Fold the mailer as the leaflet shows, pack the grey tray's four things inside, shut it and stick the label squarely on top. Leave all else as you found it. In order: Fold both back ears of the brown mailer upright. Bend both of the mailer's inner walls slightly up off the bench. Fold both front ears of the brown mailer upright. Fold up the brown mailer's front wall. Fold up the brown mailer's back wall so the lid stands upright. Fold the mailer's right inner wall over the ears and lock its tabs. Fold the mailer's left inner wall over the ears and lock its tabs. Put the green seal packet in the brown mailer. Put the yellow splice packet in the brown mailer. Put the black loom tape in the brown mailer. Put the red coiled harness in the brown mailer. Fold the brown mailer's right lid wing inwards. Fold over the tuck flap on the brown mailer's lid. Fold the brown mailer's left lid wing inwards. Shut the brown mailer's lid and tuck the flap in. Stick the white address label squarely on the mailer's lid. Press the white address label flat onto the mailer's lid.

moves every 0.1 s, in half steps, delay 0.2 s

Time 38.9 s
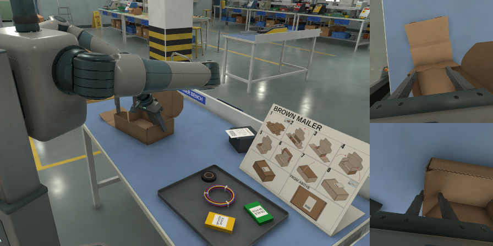C526 R475661561536588530428505569046e520574498 L426651597499600499571502570095e350548601

R536514524537498465493
R532508515526498474500
R528508506515500483490
R527504497505500491485
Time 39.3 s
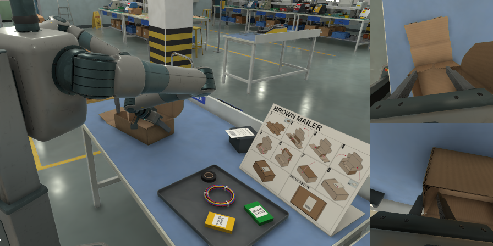C526 R480664565552569550428504569036e516581501 L426651597499600499571502570095e350548601

R523502493502502495490
R517502495500504496490
R515500494498504496478
hold
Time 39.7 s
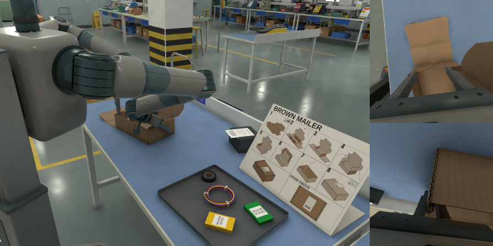C526 R483665565554565554427503568019e516583500 L426651597499600498571502570096e350548601

R508500499498504494497
R506508500498506494497
R506514500498504494497
R507518501500504494500
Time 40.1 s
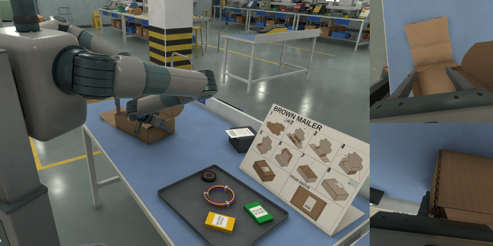C526 R484665565553565555427503568011e517583499 L426651597499600499571502570095e350548601

R507522501501504491500
R510526502502504490500
R512530502504504490500e475516519
R512534504505504487500e470510527
